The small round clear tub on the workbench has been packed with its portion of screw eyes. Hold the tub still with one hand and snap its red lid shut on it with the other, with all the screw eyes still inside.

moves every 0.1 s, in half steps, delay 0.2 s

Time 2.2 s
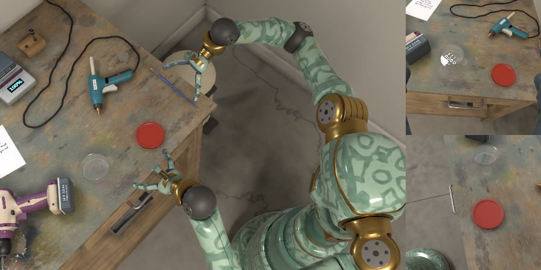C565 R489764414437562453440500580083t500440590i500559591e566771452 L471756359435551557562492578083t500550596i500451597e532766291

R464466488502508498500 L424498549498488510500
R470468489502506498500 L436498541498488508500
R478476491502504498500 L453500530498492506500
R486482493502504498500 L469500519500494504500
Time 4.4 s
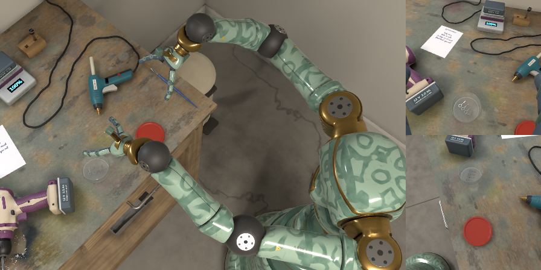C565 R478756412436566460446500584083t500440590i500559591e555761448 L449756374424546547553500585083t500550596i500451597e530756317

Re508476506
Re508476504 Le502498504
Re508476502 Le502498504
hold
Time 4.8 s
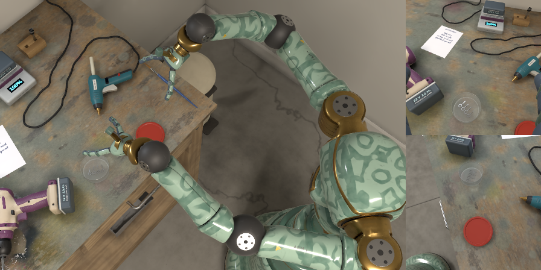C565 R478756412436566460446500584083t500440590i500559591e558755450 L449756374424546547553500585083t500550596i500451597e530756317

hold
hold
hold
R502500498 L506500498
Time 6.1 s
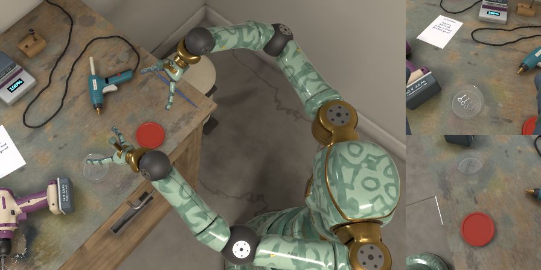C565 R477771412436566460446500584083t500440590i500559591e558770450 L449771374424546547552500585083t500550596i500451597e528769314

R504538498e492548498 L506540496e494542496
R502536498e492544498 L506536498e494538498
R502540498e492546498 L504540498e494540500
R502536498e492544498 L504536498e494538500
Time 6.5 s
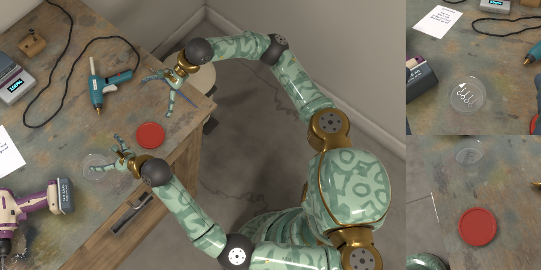C565 R477781412437566460446500584083t500440590i500559591e557781450 L449781374424546547552500585083t500550596i500451597e527779312

R502536498e492544498 L504536496e492538500
R504538498e492546500 L504540496e494540498
R504538498e494542500 L504538498e494538500
R502534498e492540500 L504532498e494536500
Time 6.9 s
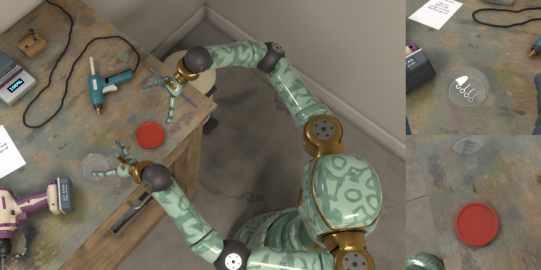C565 R477791412437566459446500584083t500440590i500559591e557791451 L449791374424546547552500585083t500550596i500451597e526788311

R502534498e490544498 L504534498e494538500
R502534498e492542498 L504534496e492534498
R504536498e494542500 L504536496e492538498
R504536498e492546500 L504536498e492540500
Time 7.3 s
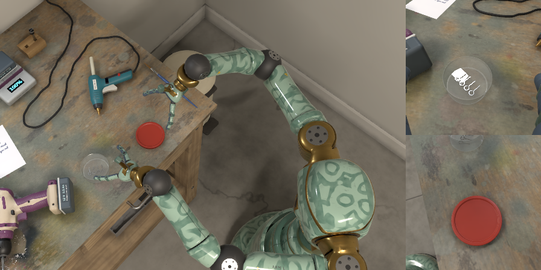C565 R477799412437566460446500584083t500440590i500559591e556800451 L449799374424546547552500585083t500550596i500451597e524796309

R502540498e492548498 L504538500e492542498
R502540498e492550500 L504540498e492542498
R504536498e492548498 L504536496e492540496
R504528498e488544497 L504528498e492534498
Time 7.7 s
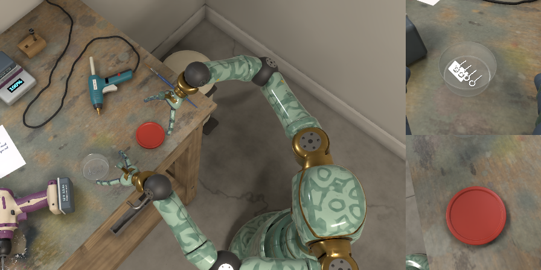C565 R477808412436566460446500584083t500440590i500559591e555810451 L449808374424546547552500585083t500550596i500451597e522805308

R504518498e486538495 L504518498e494526500
R504506498e488524495 L506506498
hold
hold
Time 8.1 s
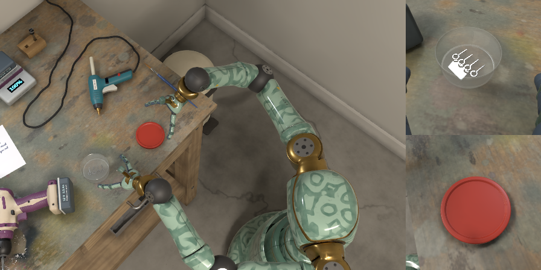C565 R478812412437566460446500584083t500440590i500559591e554818451 L449812374424546547552500585083t500550596i500451597e521810307

hold
hold
L502500498
hold
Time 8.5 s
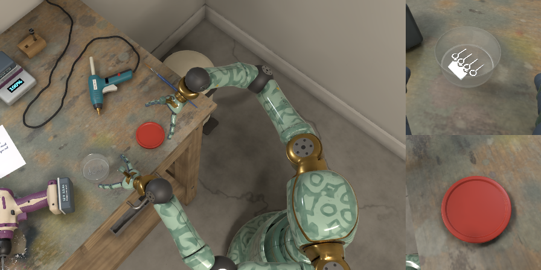C565 R478812412437566460446500584083t500440590i500559591e554818451 L449812374424546547552500585083t500550596i500451597e521810307

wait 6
Re508484504
Re512474507
Re508480504
Re504480504
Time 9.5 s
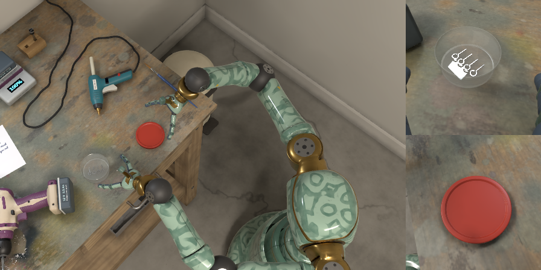C565 R478812412436566460446500584083t500440590i500559591e556815452 L449812374424546547552500585083t500550596i500451597e521810307

Re506480502
Re506482502 Le500498504
Re504482500 Le500500502
R502498498e504486498
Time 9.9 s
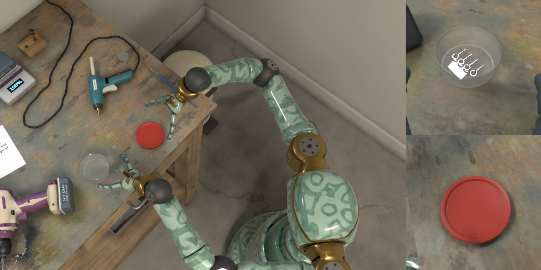C565 R478812412436566459446500584083t500440590i500559591e558810452 L449812374424546547553500585083t500550596i500451597e521810307

Re504484498
Re504482498
hold
Re502490498
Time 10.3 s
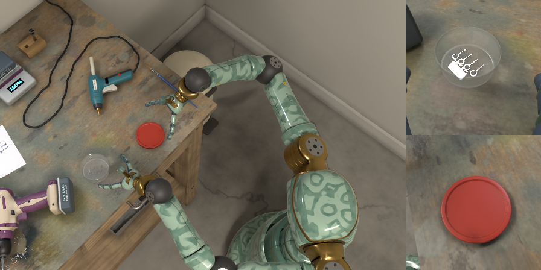C565 R478812412436566459446500584083t500440590i500559591e559807453 L449812374424546547552500585083t500550596i500451597e521809307

hold
hold
hold
R502500496t500501501i500499501 L500498500t500499500i500501500
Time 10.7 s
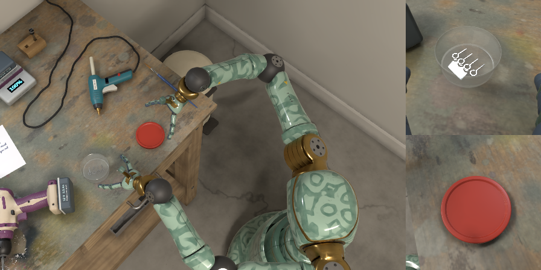C565 R478812412436566459446500584083t500440590i500559591e560805453 L449812374424546547552500585083t500550596i500451597e521809307

R496512494t500503502i500495503 L484502505t500496501i500506502
R492526492t500511505i500482507 L469508513t500491503i500514504
R490534490t500504502i500493503 L467524513t500500499i500500499
R488538489t500499500i500503499 L473540511500500502500t500502499i500496498
R490540490 L482552509
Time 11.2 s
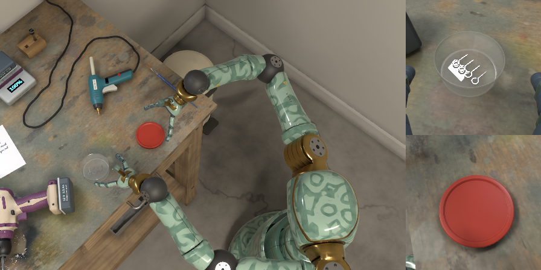C565 R476816411437566459446500584083t500446593i500550595e559806453 L444814376424546547553500585075t500544598i500458599e522810314

R492538490i500506497 L488552507
R496528492500500502500 L494538504t500501500
R500516496 L498522502
R502506498 L502508498
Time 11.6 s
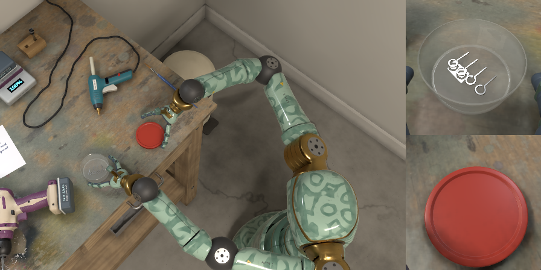C565 R474825409436566459446500584083t500443592i500556593e558808452 L439825378424545547553500585083t500548597i500452597e523814321

hold
hold
L506498498
hold
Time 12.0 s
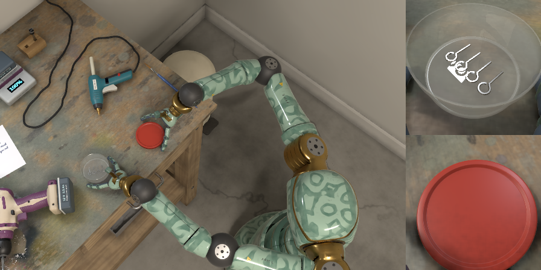C565 R474827409436565459446500584083t500443592i500556592e558808452 L438827379424545547552500585083t500548597i500452596e523814322

hold
hold
hold
R500496498
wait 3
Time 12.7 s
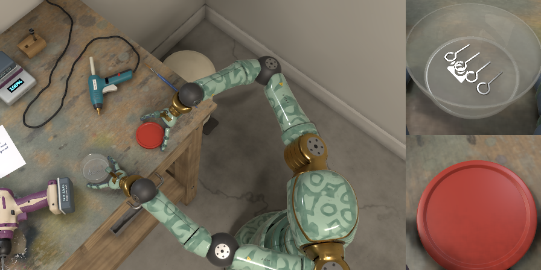C565 R473827409436565459446500584083t500443592i500556592e558808452 L438827379424545547553500585083t500548597i500452596e523814322

Rt500508504i500496502 Lt500495500i500506500
hold
Ri500497502 Li500505500
Ri500497502 Lt500497500i500505500
Lt500497500i500505500
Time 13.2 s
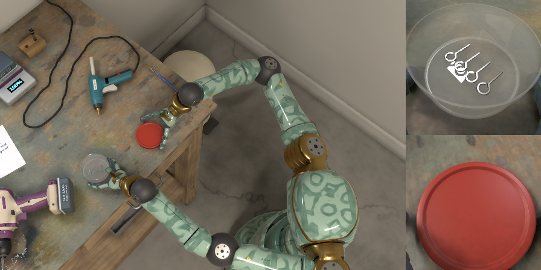C565 R473827409436565459446500584083t500450596i500553594e558808452 L438827379424545547553500585075t500544597i500458597e523814322

Rt500502500i500497502 Lt500497500i500505500
Rt500502500i500497502 Lt500497500i500505500
Rt500502500i500496501 Lt500499501i500504501
Rt500505500i500496501 Lt500494501i500511501
Rt500505500i500494500 Lt500489501i500518500
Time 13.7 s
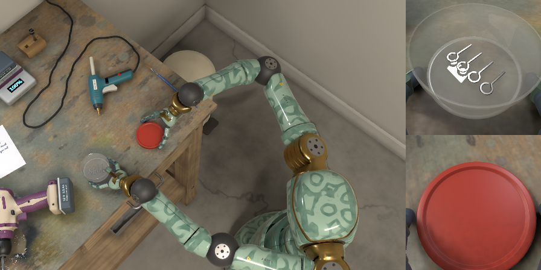C565 R473827409436565459446500584083t500453596i500549596e558808452 L438827379424545547553500585069t500542597i500462597e523814322

Rt500503501i500497501 Lt500487501i500519500
Rt500504502i500489503 Lt500486500i500520499
Rt500510503i500482505
Rt500513503i500478504
Ri500480504
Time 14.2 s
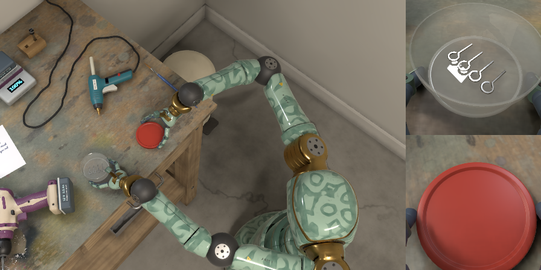C565 R473827409436565459446500584081t500454597i500546597e558808452 L438827379424545547553500585065t500540596i500464597e523814322

Rt500514502i500480503
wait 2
R494476492500496500500
R483456483500492500500
R461452468500490500500
R440456453500488500500e430462453
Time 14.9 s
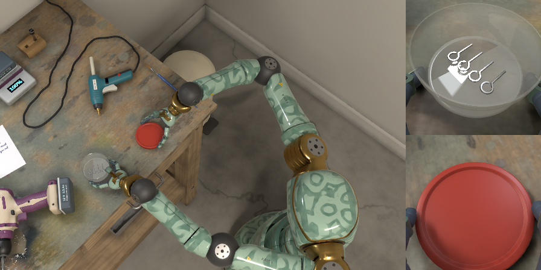C565 R472823408437565458445500583080t500455597i500546597e555806451 L439827379424545547553500585065t500540596i500464597e523814322

R430468445502488500500
R427478443502488500500
R427486443500486500500
R427494443500486502500
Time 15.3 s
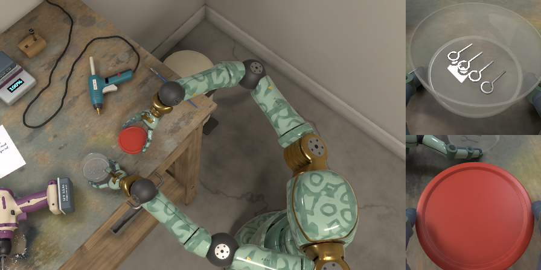C565 R456815396442566452436500577080t500455597i500546597e539799439 L438827379424545547553500585065t500540596i500464597e523814322

R434500447500488502500
R444504455500490500500
R459506466500494500500
R475508477500496500500
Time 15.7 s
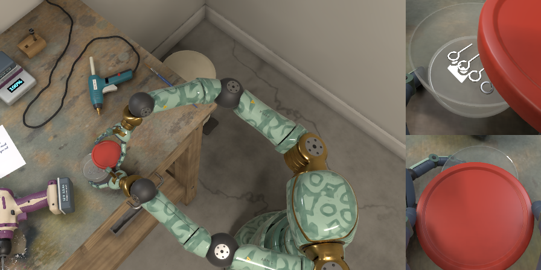C565 R440815385447566446429500570080t500455597i500546597e524800421 L438827379424545547553500585065t500540596i500464597e523814322

R490506490
R500504496
hold
hold
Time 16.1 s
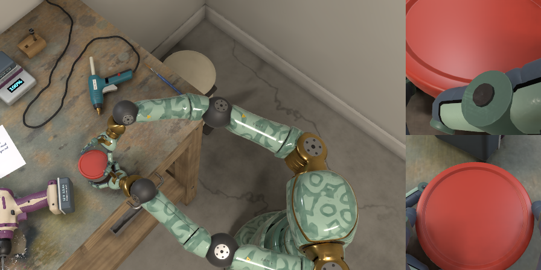C565 R436817382448566445428500569080t500455597i500546597e521801413 L438827379424545547553500585065t500540596i500464597e523814322

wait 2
R506498498
R508498498
R508498498
hold
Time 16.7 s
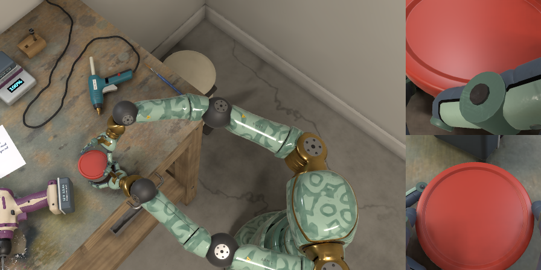C565 R436817382448566445428500569080t500455597i500546597e521801414 L438827379424545547553500585065t500540596i500464597e523814322

hold
R506502498
R506504498
R506506498
R506506498
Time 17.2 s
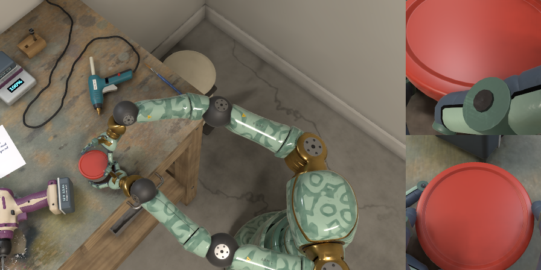C565 R436818383448566446428500569080t500455597i500546597e521801415 L438827379424545547553500585065t500540596i500464597e523814322

R506506498
R506506498
hold
hold
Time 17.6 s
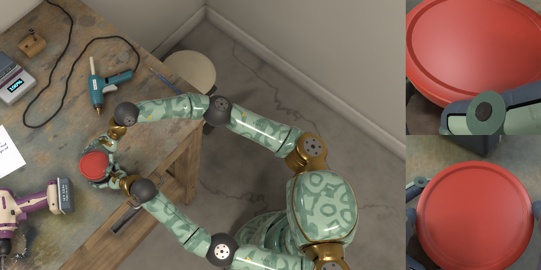C565 R437819383448566446428500569080t500455597i500546597e521802416 L438827379424545547553500585066t500540596i500464597e523814322

hold
Rt500507501i500490502
Rt500501500i500500501
Rt500498500i500502500
Rt500497500i500503499
Lt500485501i500519499
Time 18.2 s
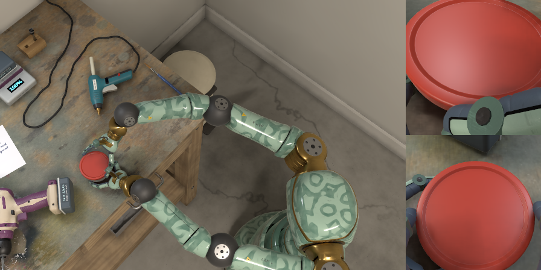C565 R437820383448566446428500569083t500454596i500548597e521802416 L438827379424545547553500585066t500540596i500464597e523814322

Rt500498500
Rt500498500i500500501
Ri500500501
R504494498
R504486498i500499500
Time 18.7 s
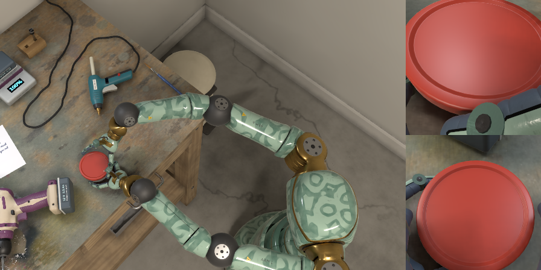C565 R437819383448566446428500569083t500450596i500550597e521802416 L438827379424545547553500585065t500540596i500463597e523814322

R504484496
R504486494
R502490494
hold
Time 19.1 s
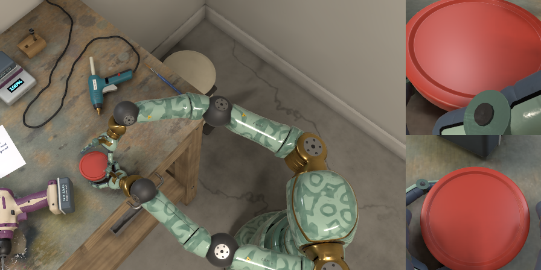C565 R436817382448566446428500569083t500450596i500549597e521801414 L438827379424545547553500585065t500540596i500463597e523814322

hold
hold
Rt500509500i500488500
R506500498t500513500
R506502498i500489500
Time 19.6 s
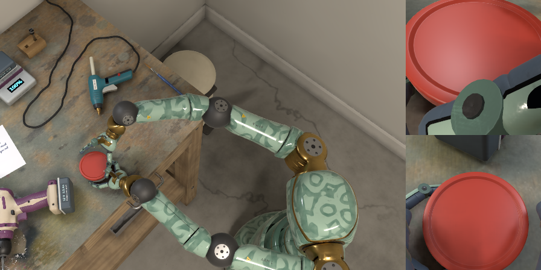C565 R436817382448566446428500569083t500452597i500547597e521801413 L438827379424545547553500585065t500540597i500463597e523814322

R506502498t500509499i500491499
R504504498t500507500i500496500
R504506498i500496500
R506506496t500504501i500486499
